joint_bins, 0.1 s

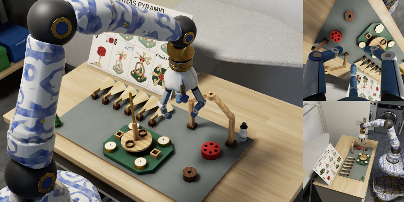R joints 9 19 -19 102 12 61 -124, 467 -170 190, 4 6 -100, -2 100 6, 61, tips 0 -39 146, 33 19 147, -33 19 146. Torso joints 502. Base. Camera -375 -594 959, 67 41 -61, 47 -88 -8

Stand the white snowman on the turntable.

139 139 131 111 133 135 107 111 128 128 128 128 128 128 128 128 128 128 128 128 128
